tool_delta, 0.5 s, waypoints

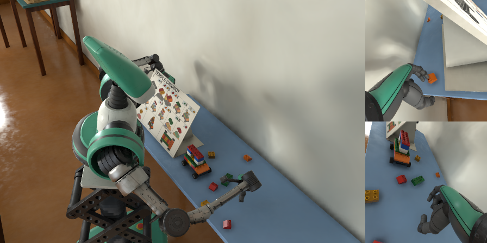R 278 1207 1011, -1 100 -1, 11 1 99, 24, tips 16 19 106, 17 74 108, 7 43 74, -10 40 66, -22 40 59. L -60 1221 1769, 0 100 0, -88 0 47, 49, tips 15 -15 124, 24 -79 125, 6 -79 125, -10 -40 66, -21 -39 59. Base. Camera 1285, 2 63 78, 100 -3 0

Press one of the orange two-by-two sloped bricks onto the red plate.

R500500500500500500499t500500500i499501501m500500500r500500500l500500499 L493492512500500501501t500500500i500500500m500500500r500500499l501500499 B500500500
